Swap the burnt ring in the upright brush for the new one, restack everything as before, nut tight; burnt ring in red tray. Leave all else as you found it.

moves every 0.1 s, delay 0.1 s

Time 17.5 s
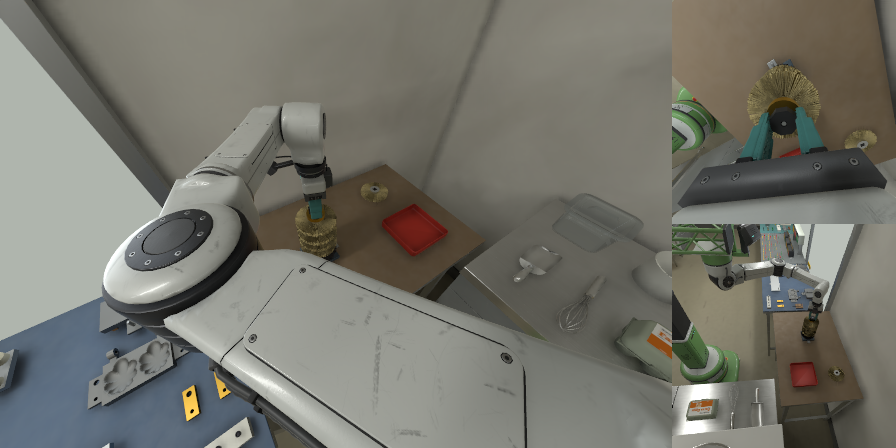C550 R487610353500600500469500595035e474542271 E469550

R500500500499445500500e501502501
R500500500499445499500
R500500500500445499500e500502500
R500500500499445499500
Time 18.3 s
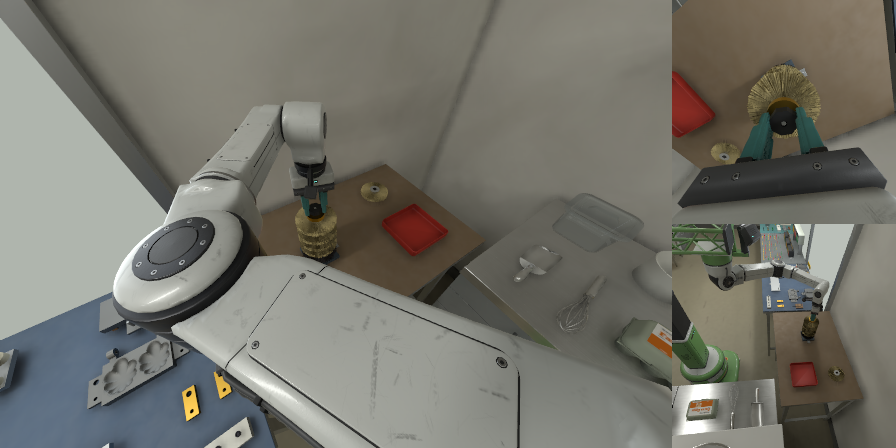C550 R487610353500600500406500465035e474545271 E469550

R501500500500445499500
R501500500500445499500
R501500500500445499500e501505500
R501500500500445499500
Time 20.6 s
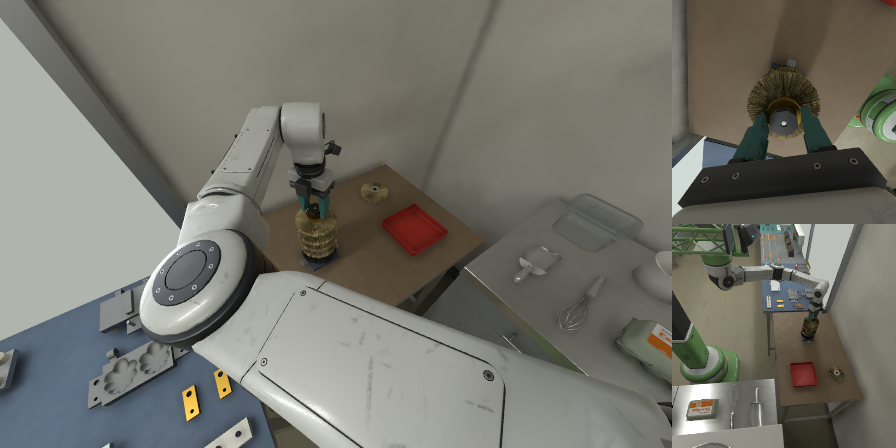C550 R487610352501600500589499455047e475550271 E469550

R500500500500547500500
R500499500500552500500
R500499500501553500500e499495501
R500500500501553500500
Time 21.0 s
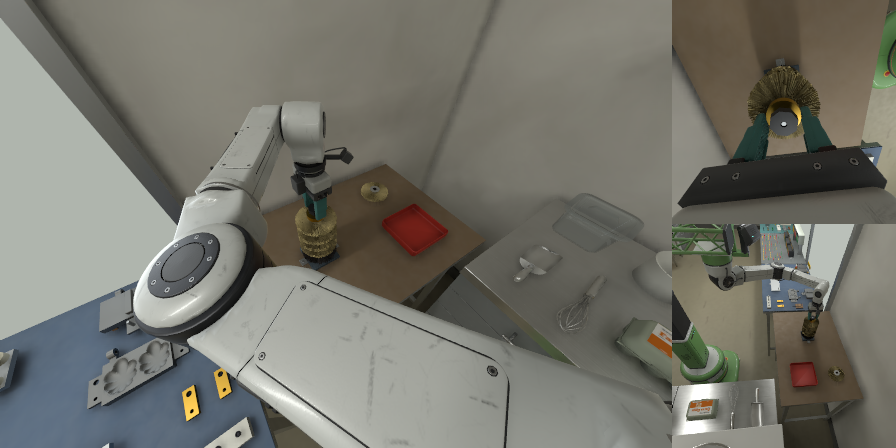C550 R487610353501600500548500412047e475549271 E469550

R500500500500554500500e499493500
R500500500500554500500
R500499500500553500500
R501500499500553500500e499496499
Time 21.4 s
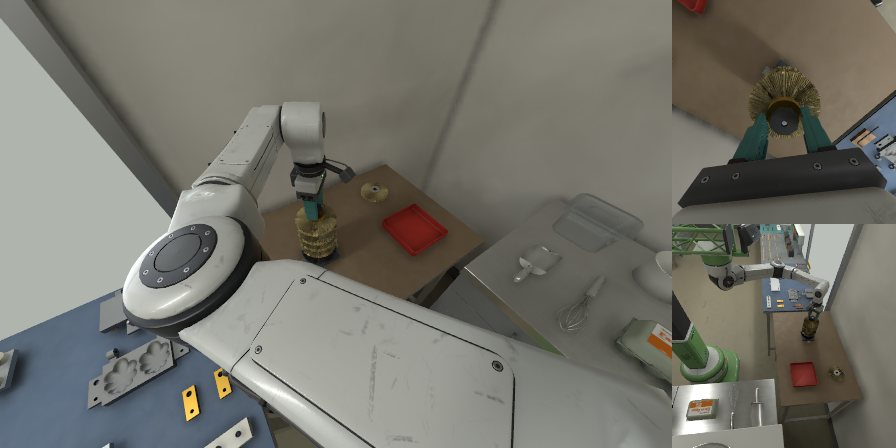C550 R487610353501600500472500404047e475546271 E469550

R501500500501553500500
R500499500501553500500e499495500
R500499500500553500500
R500499500500553501500
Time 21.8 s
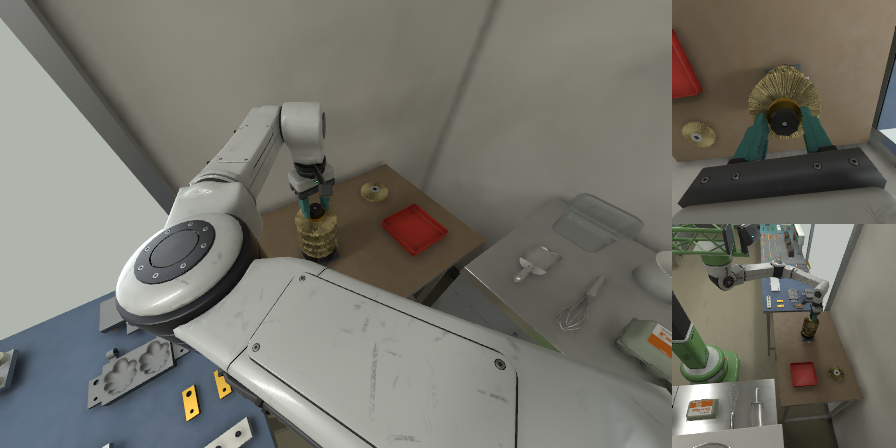C550 R487610353501600500412501452047e474545271 E469550

R500500500501554500500e499495500
R500500500501554500500
R500500499500553500500
R500500500500553500500
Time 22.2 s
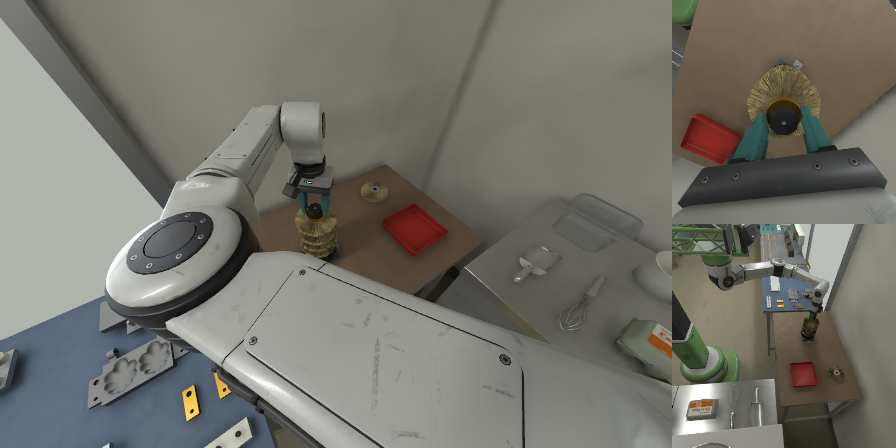C550 R487610353501600500404501528047e474543271 E469550

R500499500500553500500e500495501
R500499500501553501500
R500499500501553501500
R500500500500553500500e500498501
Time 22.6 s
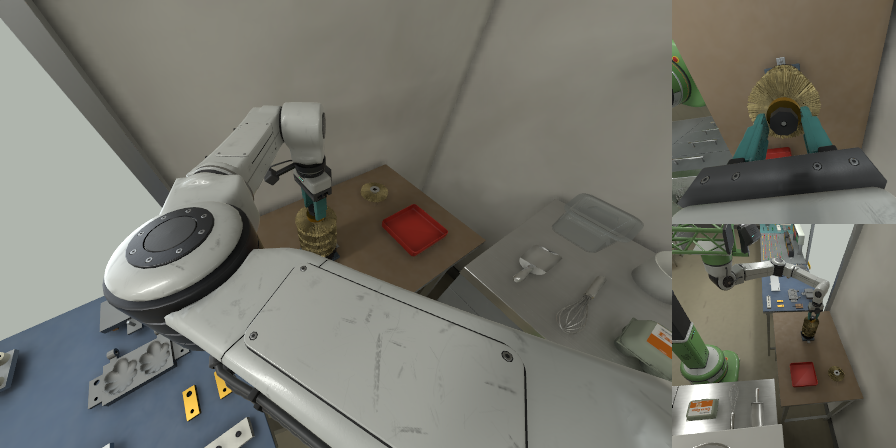C550 R487610353500600500452500588047e474542271 E469550

R501500500500554500500
R501499500500554500500e500496501
R500500499500553500500
R500500500501553500500
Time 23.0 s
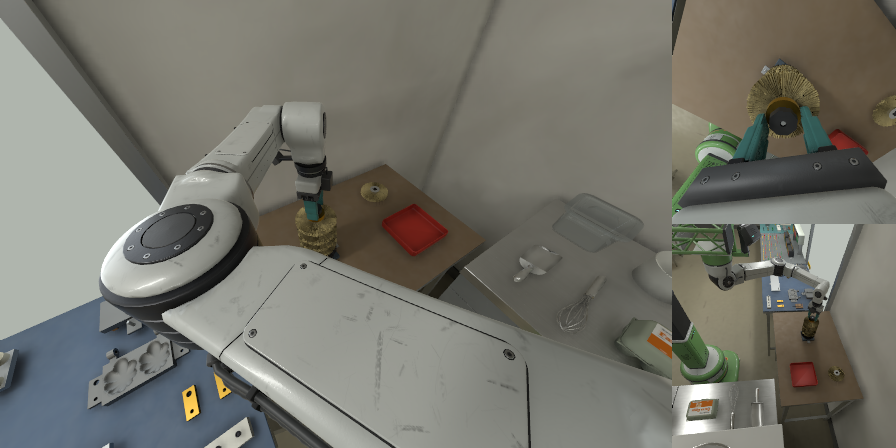C550 R487610353500600500528500596047e474541272 E469550

R500500500501553500500e499498499
R500499500500553500500
R500499500500542500500
R500499500500521500500
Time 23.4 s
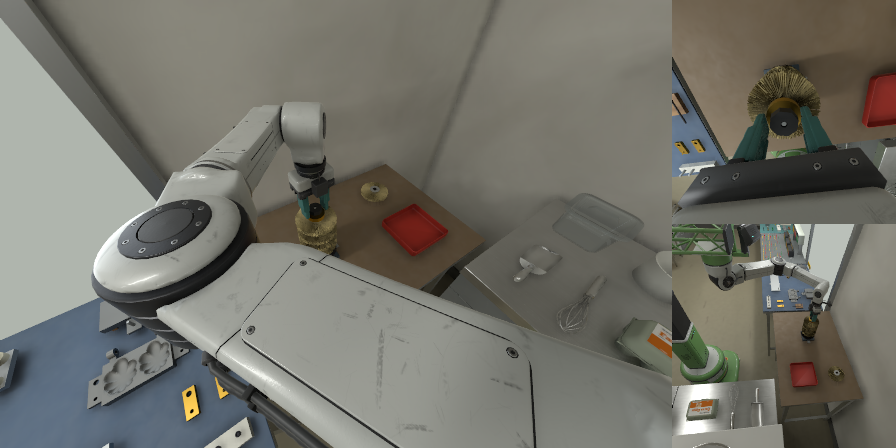C550 R487610353500600500588500548047e474541272 E469550

hold
hold
R500500500500500500460
R500500500500500500460
R501500500500500500460
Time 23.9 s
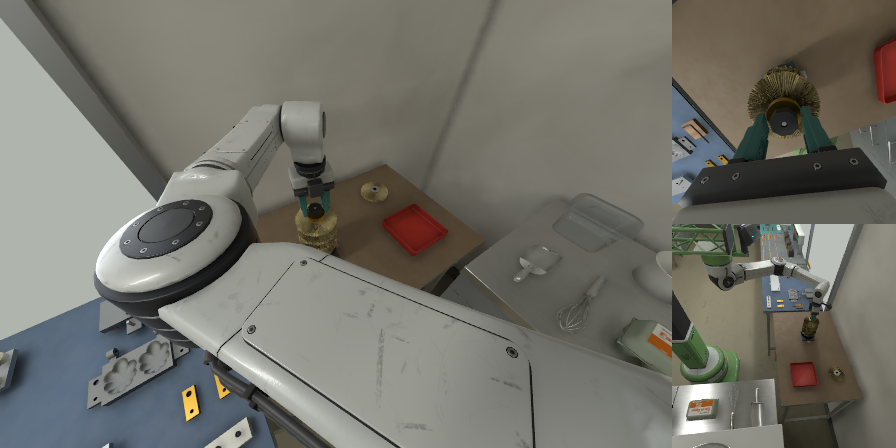C550 R487610353500600500595500531047e474541272 E469550

hold
R500499500500500500462
hold
R500499500500488500500e500497500
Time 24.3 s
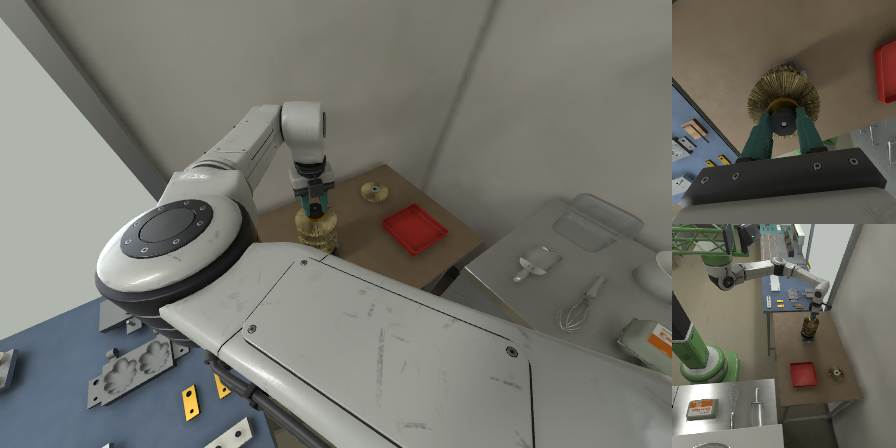C550 R487610353500600500595500531035e474541272 E469550

R500499500500467500500
R501499500500452500500
R501499500500448500500e500501500
R501499500500447500500
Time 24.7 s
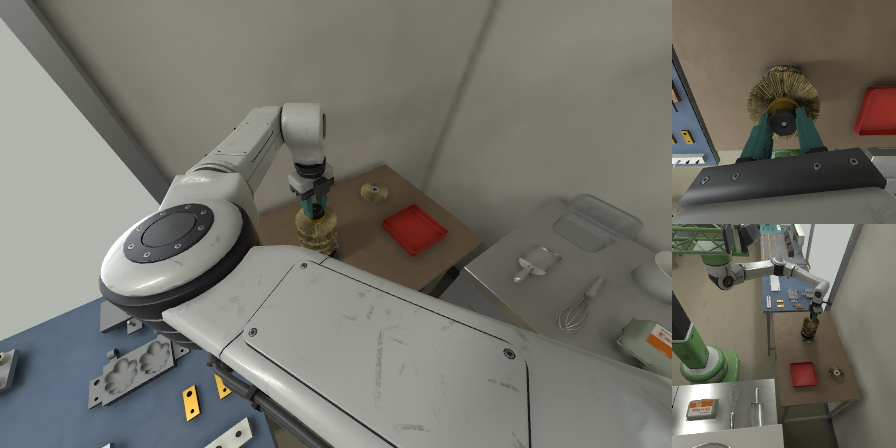C550 R487610353500600500568500573035e474542272 E469550

R500499500500447500500e500501500
R500499500500447500500
R501499500500446500500e500501500
R501499500500446500500
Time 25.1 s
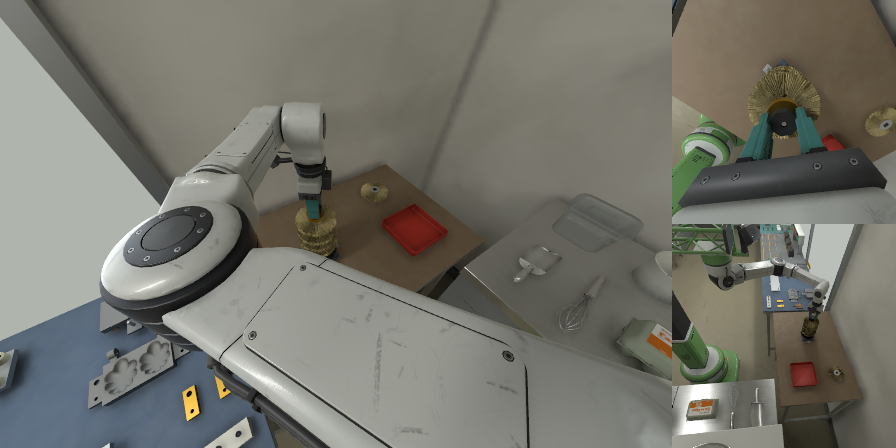C550 R487610353500600500497500600035e474542271 E469550

R501499500500447499500e500501500
R501499500500447499500
R501499500500446499500
R501499500500446499500e500502500
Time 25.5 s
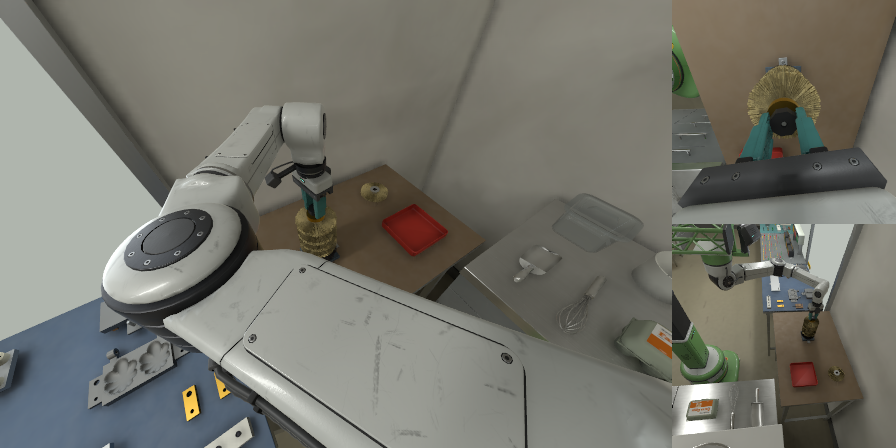C550 R487610352500600500427500568035e474543271 E469550

R501499500500447499500
R501499501500447499500
R500499501500447499500e501504501
R500499501500446499500
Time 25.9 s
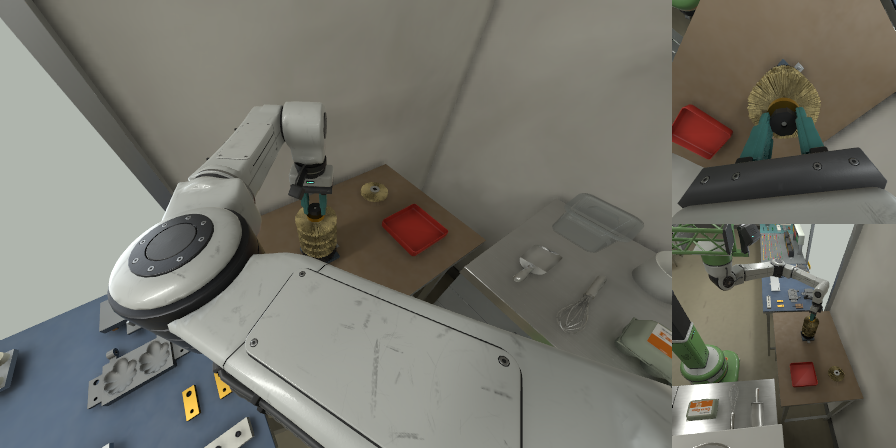C550 R487610352500600500400500497035e474544271 E469550

R500499500500446499500e500502499
R500499500500447499500
R500499500500447499500
R500499501500446499500e501503501
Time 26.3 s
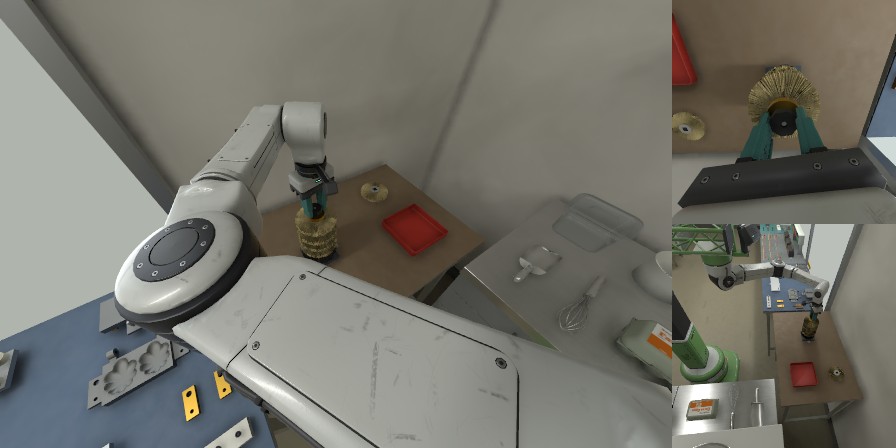C550 R487610352500600500432500427035e474545271 E469550

R500499501500446499500
R500499500500447499500
R500499500500447499500e500504499
R500499500500446499500
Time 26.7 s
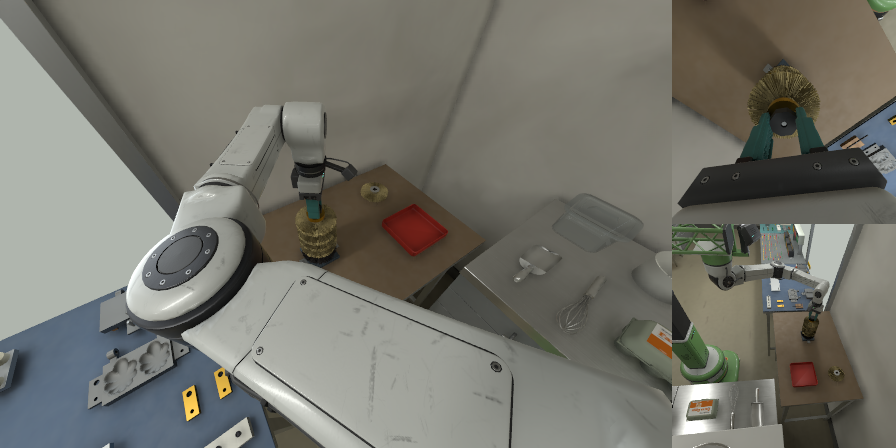C550 R487610352500600500503500400035e475547271 E469550

R500499500500446499500
R500499500500447499500e501504500
R500499500500447499500
R500499500501458499500
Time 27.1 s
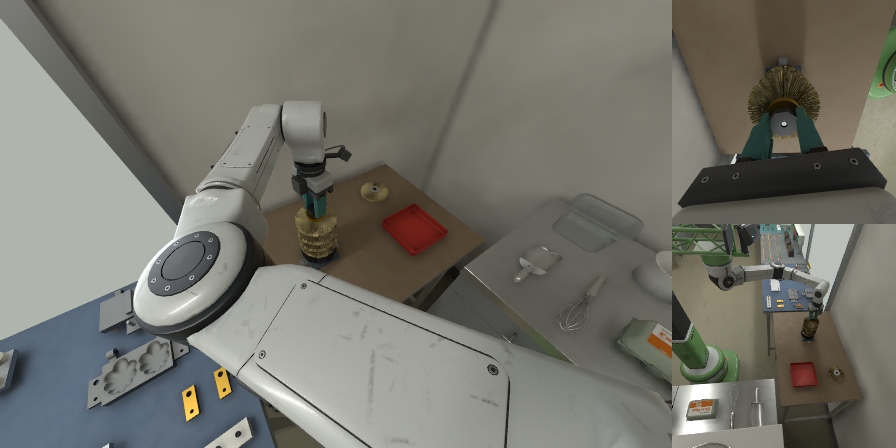C550 R487610353500600500573500432035e475549271 E469550

R500499500501479500500
hold
hold
R500499500500500500512
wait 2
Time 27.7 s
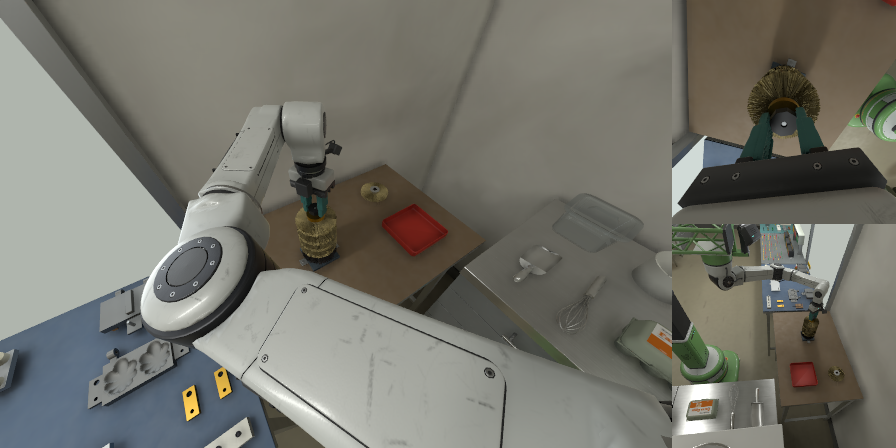C550 R487610353500600500589500455035e476550271 E469550

hold
hold
hold
R501500500500504500500
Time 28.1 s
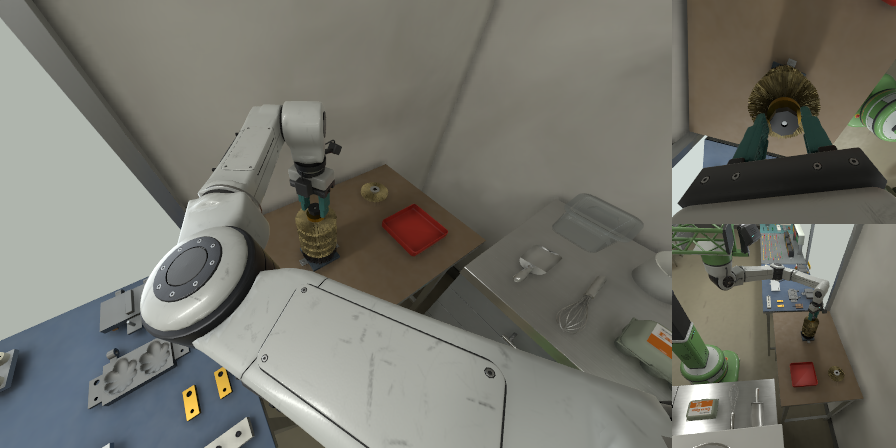C550 R487610353500600500589500455047e475550271 E469550

R501500500501522500500e498496498
R500500499501541500500
R500499499500551500500
R500499500500553500500e499493501
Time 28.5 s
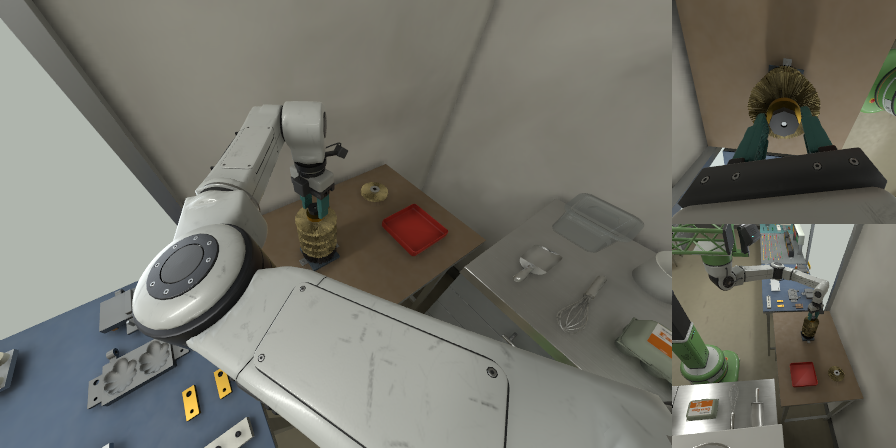C550 R487610353500600501571500430047e475549271 E469550

R500500500500553500500
R500500500500553500500
R500500500500553500500e500497502
R500499500500554500500
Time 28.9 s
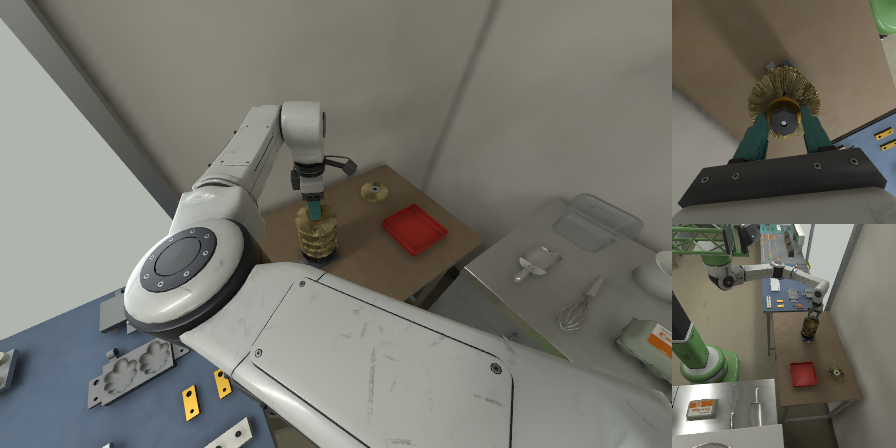C550 R487610353500600500501500400047e475547271 E469550

R500499500500554500500e499493500
R501500500500553500500
R500499500501553500500
R500500500501553500500e499497499
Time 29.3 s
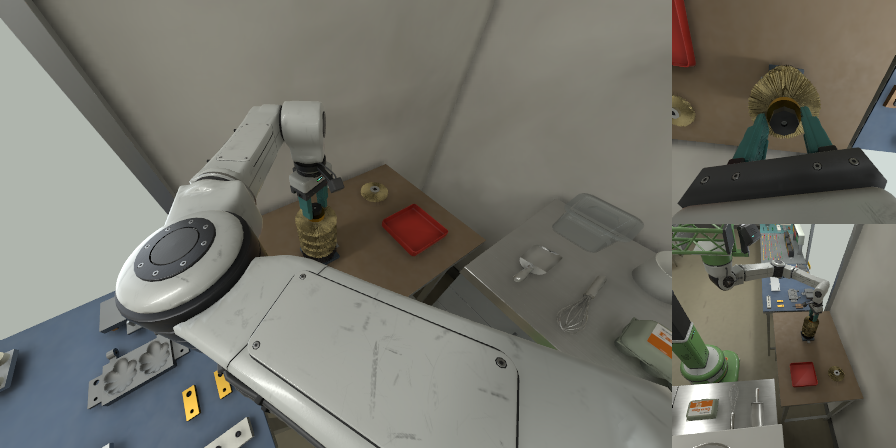C550 R487610353501600500430500429047e475545271 E469550

R500500499500553500500
R501499499500553501500
R500499500500553500500e500496501
R500500500500554500500
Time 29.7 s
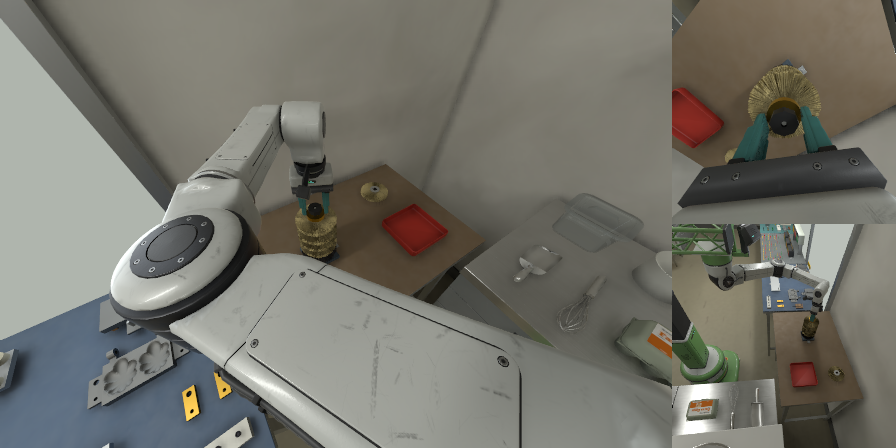C550 R487610352500600500400500499047e474544271 E469550

R500500500501554500500e499495500
R500500500501553500500
R500499500500553500500
R501499500500553500500e500497500
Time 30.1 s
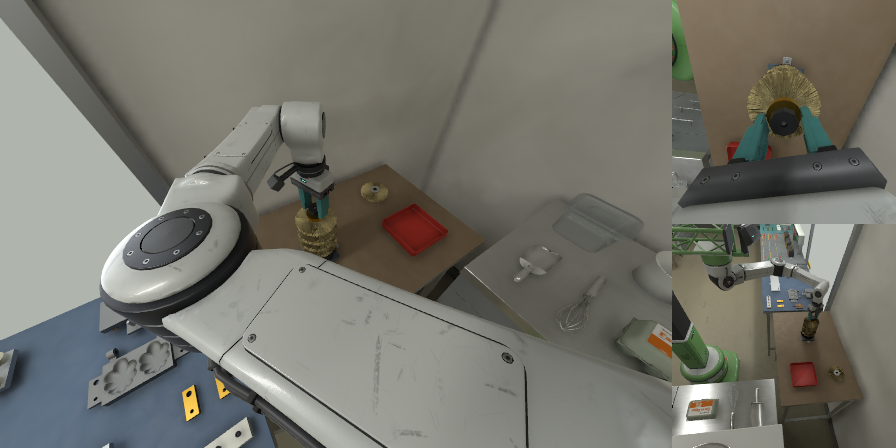C550 R487610353501600500429500570047e474542271 E469550

R500500500501553500500
R500499500501553501500
R500500500500554501500e500496501
R500499500500554500500
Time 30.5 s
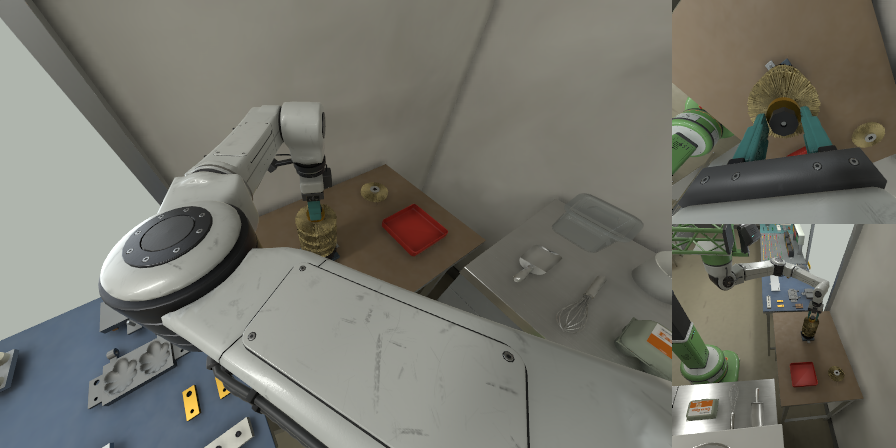C550 R487610353501600500499500600047e474542271 E469550

R500500499500553500500
R500500500501553500500e499497499
R500500500501553500500
R500499500500550500500
